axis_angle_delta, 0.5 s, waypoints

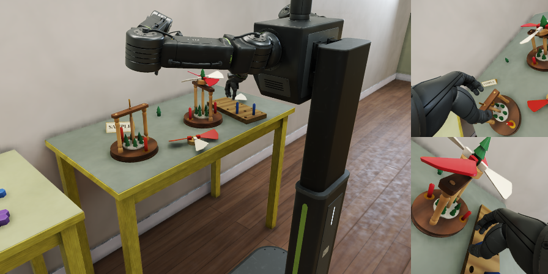R 483 -196 990, 0 2 -100, 94 -35 -1, 30, tips 12 18 104, 20 60 106, 5 61 105, -8 34 56, -18 33 50. L 496 249 1197, 0 0 -100, -99 16 0, 40, tips 13 -13 104, 20 -65 105, 6 -66 106, -9 -34 55, -18 -33 50. Base. Camera -509 995 1521, 63 -64 -44, -72 -70 0

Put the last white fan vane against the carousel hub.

right position: 12.7 -17.5 -1.2; rotation: 0.23 -0.03 0.97 6.8; gripper: 3.0; thumb: 0.0 0.0 0.0; index: 0.0 0.0 0.0; middle: 0.0 0.0 0.0; ring: 0.0 0.0 0.0; little: 0.0 0.0 0.0
left position: 0.0 0.0 0.0; rotation: 0.99 0.07 0.12 0.1; gripper: 4.0; thumb: 0.0 0.1 0.0; index: 0.0 0.0 0.0; ring: 0.0 0.0 -0.1; little: 0.0 0.0 0.0
base: 0.0 0.0 0.0
